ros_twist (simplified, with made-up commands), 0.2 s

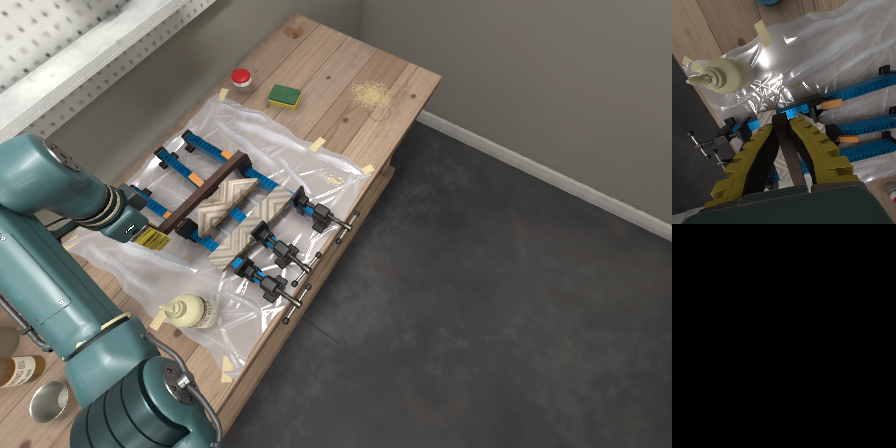R 346 388 220, 0 0 -100, 41 91 0, 13. Base. Camera 255 12 730, 35 8 -93, 22 -98 0

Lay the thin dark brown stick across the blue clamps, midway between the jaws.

twist: {linear: {x: 0.036, y: -0.001, z: -0.116}, angular: {x: 0.00, y: 0.01, z: -0.04}}
gripper: {position: 0.006}
cmd_vel: {linear: {x: 0.000, y: 0.000}, angular: {z: 0.00}}
